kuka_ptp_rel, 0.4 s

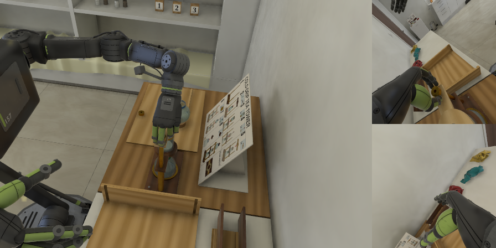R joints 63 101 -26 113 -86 58 -68, 443 -418 1306, 70 65 -29, 57 -75 -33, 96, tips 15 -12 123, 21 106 124, 4 106 125, -13 107 122, -28 104 102. L joints 92 8 -74 53 111 -80 -52, 550 -44 1074, 1 -1 -100, 13 99 0, 26, tips 18 -27 124, 24 -67 125, 6 -68 125, -10 -43 56, -22 -42 51. Torso joints 428. Base. Camera 606 -656 1699, 2 73 -68, 100 4 7

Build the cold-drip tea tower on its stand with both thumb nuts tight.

R: PTP_REL {A1 -0.16, A2 0.81, A3 -0.78, A4 0.26, A5 0.43, A6 -1.15, A7 -0.16}
L: PTP_REL {A1 4.66, A2 9.13, A3 -9.96, A4 23.74, A5 -17.40, A6 18.20, A7 51.84}
L: GRIP(28.7)
L: SET_thumb({thumb_x -0.8, thumb_y 0.9, thumb_z 0.0})
L: SET_ring({ring_x 0.4, ring_y -0.5, ring_z 3.2})
L: SET_little({little_x -0.4, little_y 2.0, little_z 4.1})
SET_torso({t1 2.4})
SET_base({forward 0.1, left -0.3, turn_left -0.01})
